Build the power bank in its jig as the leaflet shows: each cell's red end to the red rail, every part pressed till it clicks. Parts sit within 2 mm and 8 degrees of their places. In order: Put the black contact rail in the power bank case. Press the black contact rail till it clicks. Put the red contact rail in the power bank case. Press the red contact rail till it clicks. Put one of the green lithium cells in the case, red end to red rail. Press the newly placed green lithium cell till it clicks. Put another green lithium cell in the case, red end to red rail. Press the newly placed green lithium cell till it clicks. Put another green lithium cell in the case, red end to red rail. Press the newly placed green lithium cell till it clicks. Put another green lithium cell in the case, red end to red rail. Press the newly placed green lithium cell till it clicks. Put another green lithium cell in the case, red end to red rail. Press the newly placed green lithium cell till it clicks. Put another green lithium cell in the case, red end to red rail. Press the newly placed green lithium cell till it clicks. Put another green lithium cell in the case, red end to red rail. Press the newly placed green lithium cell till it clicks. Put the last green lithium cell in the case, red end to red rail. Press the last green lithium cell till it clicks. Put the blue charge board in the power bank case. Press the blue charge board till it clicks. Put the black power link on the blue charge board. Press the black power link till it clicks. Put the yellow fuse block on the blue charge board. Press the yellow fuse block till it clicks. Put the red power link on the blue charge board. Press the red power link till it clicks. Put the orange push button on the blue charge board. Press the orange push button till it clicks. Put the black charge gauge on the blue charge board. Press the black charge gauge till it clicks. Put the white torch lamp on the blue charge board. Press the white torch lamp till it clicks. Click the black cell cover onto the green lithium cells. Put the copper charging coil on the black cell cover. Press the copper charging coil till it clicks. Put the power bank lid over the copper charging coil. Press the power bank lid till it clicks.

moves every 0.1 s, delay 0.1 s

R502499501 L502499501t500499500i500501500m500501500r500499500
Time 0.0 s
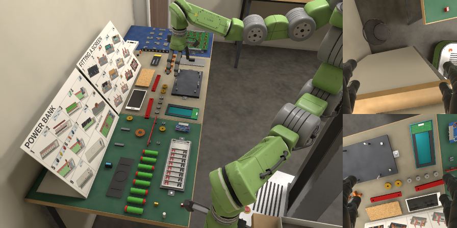C544 R510673512500600500461500408126t518426647i518574647m482574647r482426647e585627506 L531673317500600500539500592126t518574647i518426647m482426647r482574647e583626372

R505500505 L501500501500505500500t500494500i500506500m500506500r500494500
R510501511 L501502502500513500500t500488500i500512500m500512500r500488500
R518503520 L500505504500524500500t500489500i500512500m500512500r500488500
R525505529 L500508506500535500500t500491500i500511500m500511500r500489500
R531507537 L499510508500543501500t500494500i500511500m500511500r500489500
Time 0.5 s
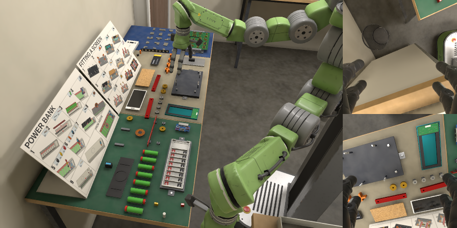C544 R513674516500600500461500408126t518426647i518574647m482574647r482426647e588630509 L531675317500600500556500583110t518563647i518437647m482437647r482563647e583626372

R534508540 L499511508500547501500t500495500i500511500m500511500r500489500
R535508540 L499511508500548500500t500495500i500511500m500511500r500489500
R537508538 L498511507500548500500t500493500i500511500m500511500r500489500
R539508536 L498512507500548500500t500492500i500511500m500511500r500489500
R540508535 L499511507500548500500t500491500i500512500m500512500r500488500
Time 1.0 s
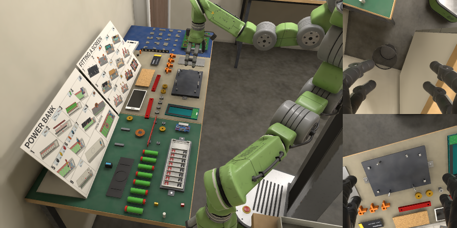C544 R533679539499600500461500408126t518426647i518574647m482574647r482426647e602639517 L529682321500600500600500502081t518552647i518455647m482455647r482545647e584627375

R542509533 L499511507500549501500t500491500i500512500m500512500r500488500
R544509531 L499511507500549501500t500491500i500512500m500512500r500488500
R545509529 L499512508500548500500t500492500i500512500m500512500r500488500e500507505
R546509527 L499511508499548500500t500489500i500513500m500513500r500487500
R547510524 L499511507499548500500t500488500i500513500m500513500r500487500
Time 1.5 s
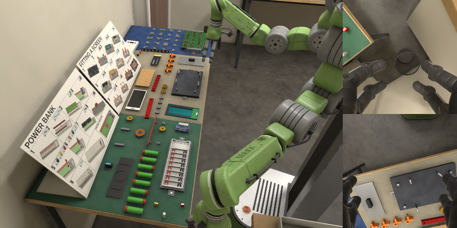C544 R555683555499600500461500408126t518426647i518574647m482574647r482426647e619646521 L528689325500600500563500422050t518538647i518472647m482472647r482528647e584628377

R548510522 L499511507500548500500t500488500i500506500m500506500r500494500e500506504
R548510519 L499511507500548500500t500487500i500506500m500506500r500494500
R547510517 L499511507500546501500i500502499m500502499r500498499
R539508513 L499509506500538501500t500490497i500517494m500517494r500483494e501506503
R528506510 L500506505500527500500t500497500i500501500m500501500r500499500e500506502
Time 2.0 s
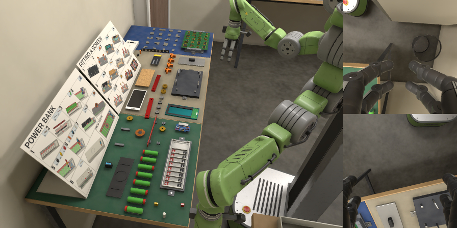C544 R580688566499600500461500408126t518426647i518574647m482574647r482426647e635651519 L527695329500600500480500402021t518520647i518483646m482483646r482517646e585631379

R516504506 L501503503500515500500t500494498i500506498m500506498r500494498
L501500501500506500500t500486495i500515493m500515493r500485493
Lt500500501i500495501m500495501r500505501
Li500491503m500491503r500509503
L501499500
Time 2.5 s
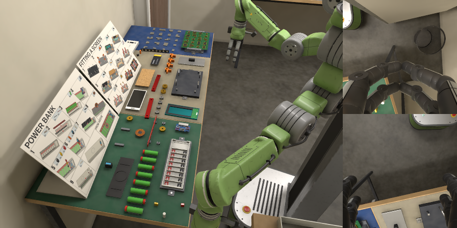C544 R585690568500600500461500408126t518426647i518574647m482574647r482426647e639652518 L526697329500600500461500408003t518512645i518492644m482491644r482509644e585632380

Li500495502
hold
R503499501
hold
hold
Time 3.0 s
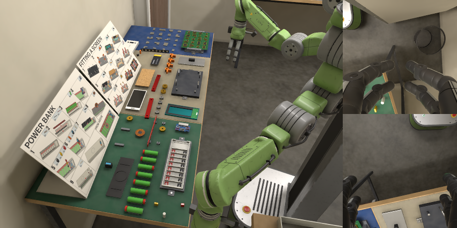C544 R586690568500600500461500408126t518426647i518574647m482574647r482426647e639651518 L526697329500600500461500408016t518516647i518484647m482484646r482516646e585632380

hold
B501498501
B505494502
B511487505
B517481507
B522474509
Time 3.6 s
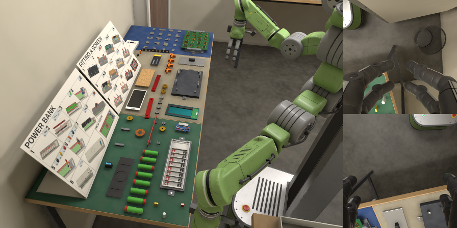C544 R585689569500600500462500408126t518426647i518574647m482574647r482426647e638651521 L527697330500600500462500408016t518516647i518484647m482484646r482516646e584632383

B527469511
B531464514
B535459516
B538455517
B541452518
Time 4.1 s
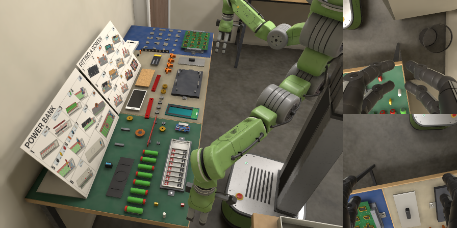C544 R571690589500600500466500406126t518426647i518574647m482574647r482426647e627651542 L524696348500600500466500406016t518516647i518484647m482484646r482516646e580632402

B544450518
B546448519
R500501501 B546447520
B546446520
B546446520
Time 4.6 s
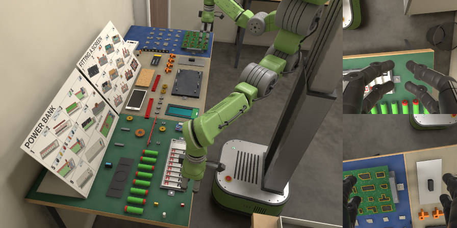C544 R549690617500600500473500404126t518426647i518574647m482574647r482426647e608651574 L520696373500600500473500404016t518516647i518484647m482484646r482516646e571632430

B545448520
B543451519
B540453517
B537457516
B534461515
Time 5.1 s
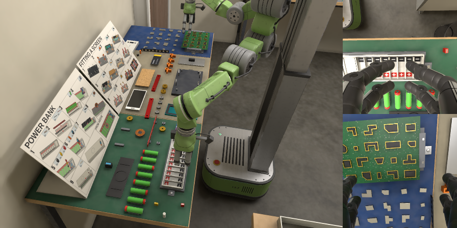C544 R525690644500600500480500402126t518426647i518574647m482574647r482426647e588652605 L513696398500600500480500402016t518516647i518484647m482484646r482516646e561632459

B530465513
B525470511
B520477509
B515483506
B510489504
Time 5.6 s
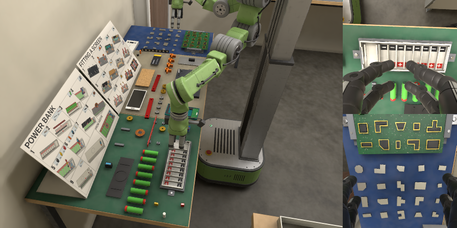C544 R509690660500600500485500401126t518426647i518574647m482574647r482426647e573651623 L509696414500600500485500401016t518516647i518484647m482484646r482516646e553632477

hold
hold
hold
hold
hold
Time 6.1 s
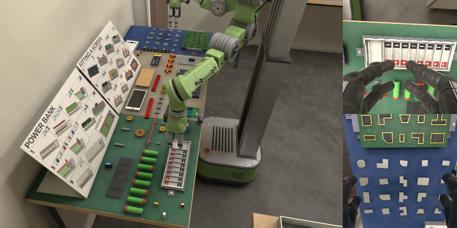C544 R506690662500600500485500401126t518426647i518574647m482574647r482426647e571652626 L508696416500600500486500401016t518516647i518484647m482484646r482516646e552632479

hold
hold
hold
hold
L499499509
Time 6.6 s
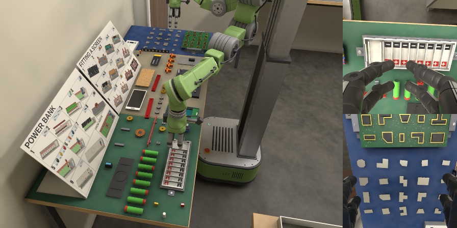C544 R506690662500600500485500401126t518426647i518574647m482574647r482426647e570652626 L507696416500600500485500401016t518516647i518484647m482484646r482516646e552632479

L496500520
L493500534
L490500545
L488500551
Re500499500 L488501553501499500500e508516529
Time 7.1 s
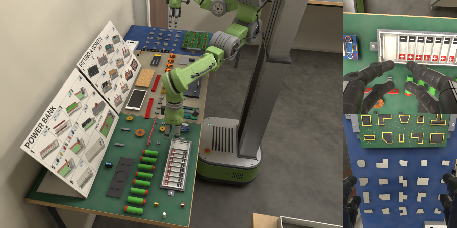C544 R506690661500600500485500401126t518426647i518574647m482574647r482426647e570652626 L505697426500600500486500401016t518516647i518484647m482484646r482516646e554635489

L488501554
L488501554
L487501554
L487502555501499500500
L487501555
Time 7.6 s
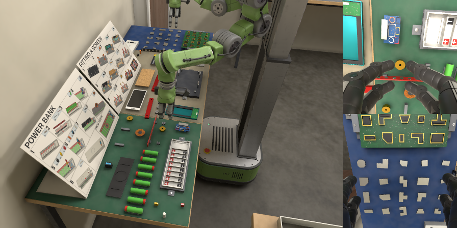C544 R506690662500600500485500401126t518426647i518574647m482574647r482426647e570651626 L497697458500600499486499401016t518516647i518484647m482484646r482516646e559641503

L487501554
L488501554
L489501554
L491501554
L493502555501499500500
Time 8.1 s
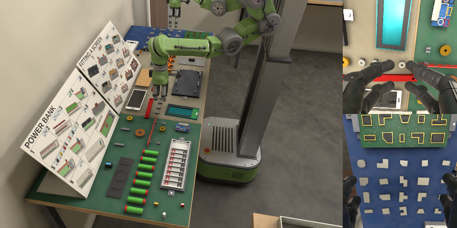C544 R506690662500600500485500401126t518426647i518574647m482574647r482426647e570651626 L490698487500600499487499401016t518516647i518484647m482484646r482516646e563644512

L495502555
L497501555
L499501555
L500501555
L500501555
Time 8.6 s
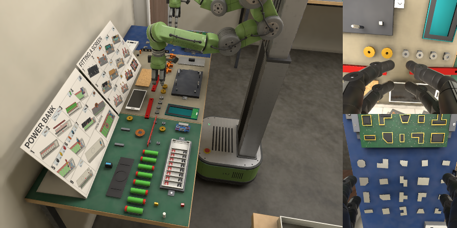C544 R506690662500600500485500401126t518426647i518574647m482574647r482426647e570651626 L487699517500600499488499401016t518516647i518484647m482484646r482516646e564646517

L499501555501499500500
L499501555
L500501556
L500501556
L499501556
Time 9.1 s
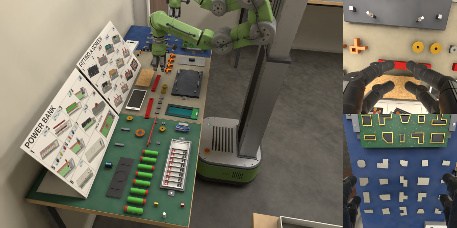C544 R506690662500600500485500401126t518426647i518574647m482574647r482426647e570651626 L487700547500600499489499401016t518516647i518484647m482484646r482516646e559648523

L499501555
L499500555501499501500
L499500555
L500500555
L500500556
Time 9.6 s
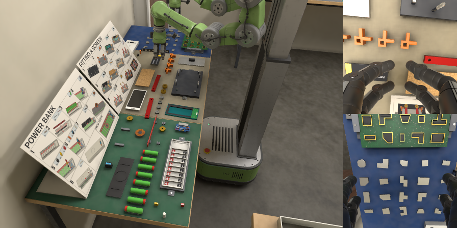C544 R506690662500600500485500401126t518426647i518574647m482574647r482426647e571651626 L486701577500600499490499401016t518516647i518484647m482484646r482516646e550648536

L499500555
L499500555
L499501555502499500500
L499503553
L499506547
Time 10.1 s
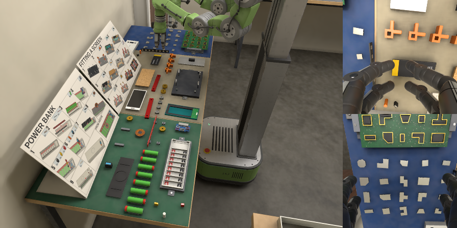C544 R506690662500600500485500401126t518426647i518574647m482574647r482426647e571651626 L485702608501600499491499400016t518516647i518484647m482484646r482516646e540643554

L500511530
L500514513
L500510502
L500502499501500501500
L500499498
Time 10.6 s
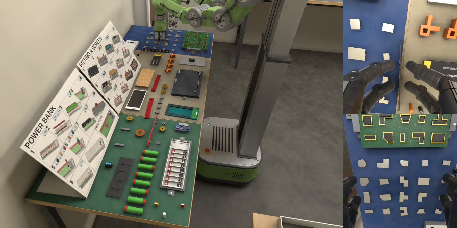C544 R506690662500600500485500401126t518426647i518574647m482574647r482426647e571651626 L485708622501600499491499400016t518516647i518484647m482484646r482516646e536640564

hold
hold
hold
hold
L501498498
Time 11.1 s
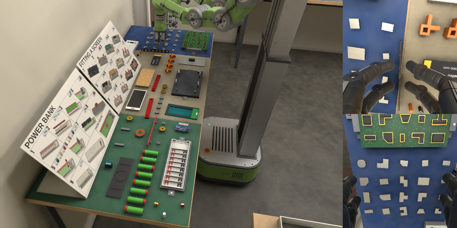C544 R506690662500600500485500401126t518426647i518574647m482574647r482426647e571651626 L485708622500600500491500400016t518516647i518484647m482484646r482516646e536640564

hold
hold
hold
L496503499e495491503
L491506500
L484510501
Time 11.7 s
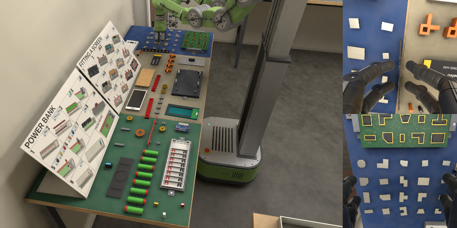C544 R506690662500600500485500401126t518426647i518574647m482574647r482426647e571651626 L484708622500600500491500400016t518516647i518484647m482484646r482516646e536639564

L481514501
L484516501
L489517500
L495514499
L500509498e494489504
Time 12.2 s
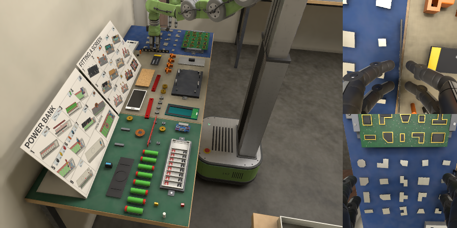C544 R506690662500600500485500401126t518426647i518574647m482574647r482426647e571651626 L477716623501600499491499400016t518516647i518484647m482484646r482516646e527631569

L502504498e496492502
L501500499e498497500
Le499500499
Lt500496500i500503500m500502501r500498501
Lt500494500i500505500m500504501r500496501
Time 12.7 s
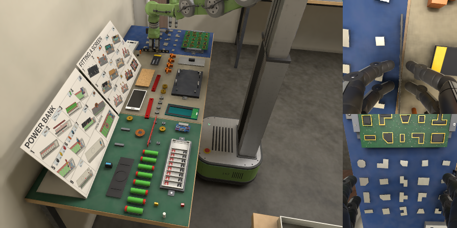C544 R506690662500600500485500401126t518426647i518574647m482574647r482426647e571651626 L475719623500600500491500400016t518516647i518484647m482484646r482516646e526629571

Lt500494500i500505500m500505500r500495500
Lt500494500i500505500m500506500r500494500
Lt500494500i500505500m500506500r500494500
Lt500495500i500505500m500506500r500494500
Lt500499499i500503499m500506499r500494499
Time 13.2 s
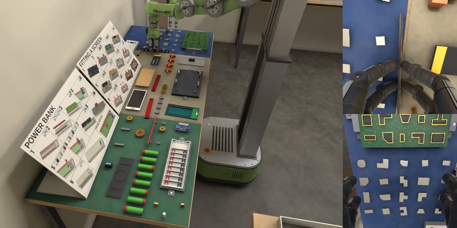C544 R506690662500600500485500401126t518426647i518574647m482574647r482426647e571651626 L475719623500600500491500400002t518508647i518490647m482490647r482510647e526629571

Lt500495497i500507497m500507497r500494497
Lt500490495i500513494m500513494r500489494
Lt500487494i500516492m500517491r500484491
Li500516492
Lm500515492
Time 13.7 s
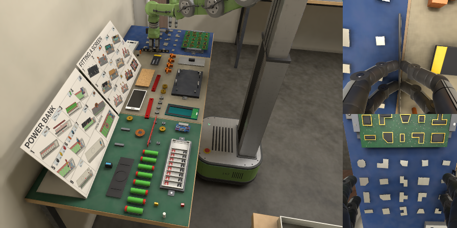C544 R506690662500600500485500401126t518426647i518574647m482574647r482426647e571651626 L475719623500600500491500400000t518506647i518492647m482493647r482507646e526629571

hold
L502498498
L503498497
hold
hold
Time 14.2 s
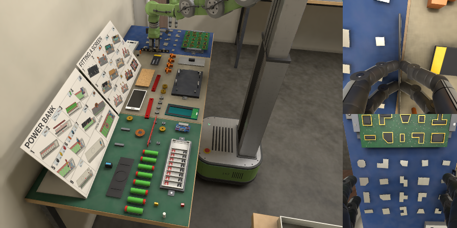C544 R506690662500600500485500401126t518426647i518574647m482574647r482426647e571651626 L476719622500600500491500400000t518506647i518492646m482493646r482507646e526629570

hold
L501493499e500502499
L501485499e503505496
L501472498
L504463497
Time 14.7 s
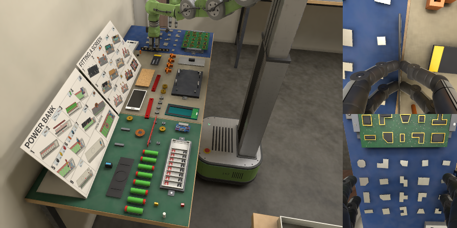C544 R506690662500600500485500401126t518426647i518574647m482574647r482426647e571651626 L476717623500600500491500400000t518506647i518492646m482493646r482507646e527631569

L515461496
L528467492
L536481480499506499500
L536493468499513499500
L524499456499520499500
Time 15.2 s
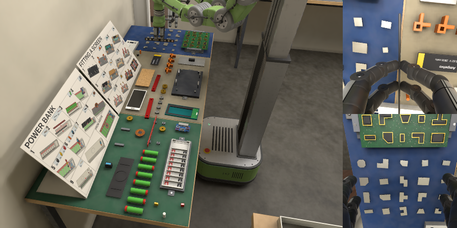C544 R506690662500600500485500401126t518426647i518574647m482574647r482426647e571651626 L485700619499600501488501401000t518506647i518492646m482493646r482507646e538638561

L509500448499525499500
L500501444499527499500i500516492r500486493
L497501444499528499500
L496501444499529500500
L497500444499529500500
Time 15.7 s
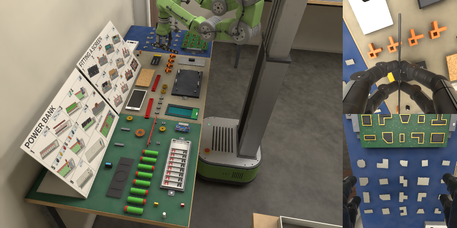C544 R506690662500600500485500401126t518426647i518574647m482574647r482426647e571651626 L491699592500600501446501416000t518506647i518492646m482493646r482507646e549645541

L497500443498529500500
L497501443498529500500
L496501443499529500500
L496501444499528500500
L496500444499528500500
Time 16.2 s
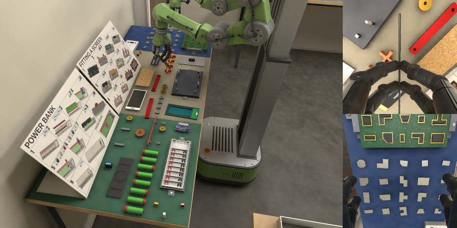C544 R506690662500600500485500401126t518426647i518574647m482574647r482426647e571651626 L489699562500600501411500455000t518506647i518492646m482493646r482507646e557645527

L497500444499528500500
L497501446499528500500e506499488
L497501450499526500500e504501491
L498501461499520500500e501502494
L499500473499513500500e500503496
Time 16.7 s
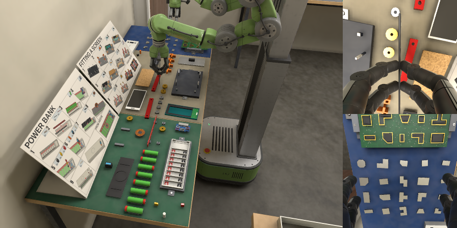C544 R506690662500600500485500401126t518426647i518574647m482574647r482426647e571651626 L487699534500600501400500504000t518506647i518492646m482493646r482507646e562644519

L500500486499507500500e499503498
Le499501500
hold
L501500500499500500500
hold
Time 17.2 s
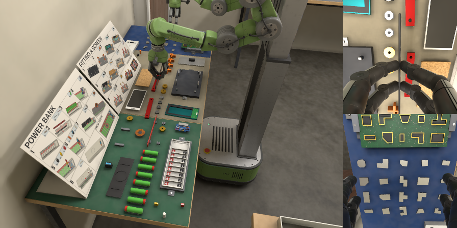C544 R506690662500600500485500401126t518426647i518574647m482574647r482426647e571651626 L486699527500600501401500517000t518506647i518492646m482493646r482507646e562645518

hold
B498504500
B495511500
B492519500
B489526500
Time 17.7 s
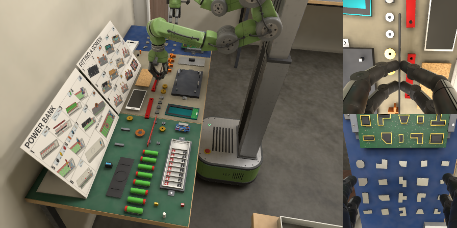C544 R507690661500600500485500401126t518426647i518574647m482574647r482426647e571651624 L486700526500600499401500517000t518506647i518492646m482493646r482507646e563645516

B486533500
B483540501
B480546501
B478551500
B477556500
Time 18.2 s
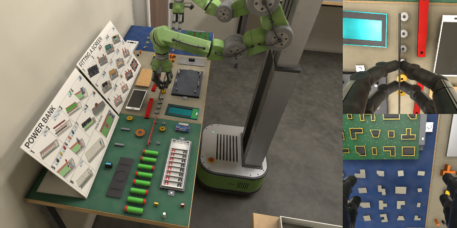C544 R512690640500600500486500401126t518426647i518574647m482574647r482426647e576651604 L492700505500600500401500517000t518506647i518492646m482493646r482507646e568645496

B475559501
B473562501
B472564501
B472566500
L501499499 B472565500
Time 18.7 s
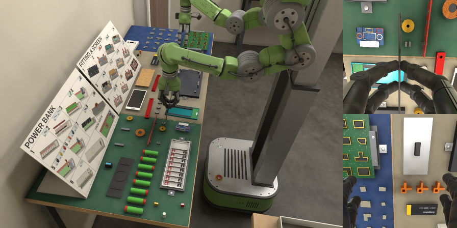C544 R521690605500600500486500401126t518426647i518574647m482574647r482426647e585651570 L501700470500600500401500516000t518506647i518492646m482493646r482507646e578645462

B473564501
B473563501
Lt500488494i500517491r500487494 B474560500
B476556500
B478552501
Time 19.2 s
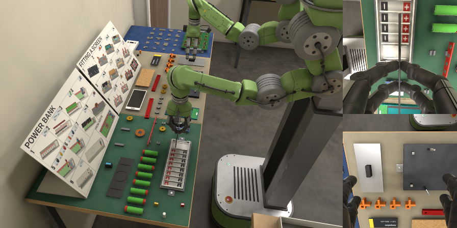C544 R529690572500600500486500401126t518426647i518574647m482574647r482426647e595651534 L510700437500600500401500516000t518506647i518492646m482493646r482507646e587645426

B480547501
B482541500
B485534500
B489527500
B492521500
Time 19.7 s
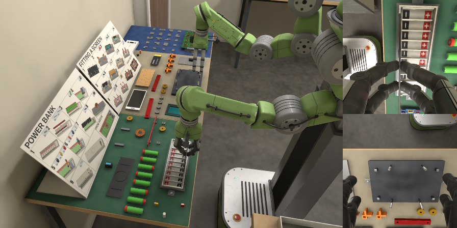C544 R537689543500600500486500401126t518426647i518574647m482574647r482426647e601651508 L518700408500600500401500516000t518506647i518492646m482493646r482507646e594645400

B495513500
hold
hold
hold
L499505502
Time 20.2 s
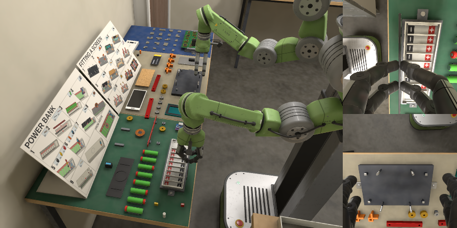C544 R539690537500600500486500401126t518426647i518574647m482574647r482426647e603651502 L519700401500600500401500516000t518506647i518492646m482493646r482507646e595645394

L498512501
L496520501
L494525502
L495523503500501501500
L498516502
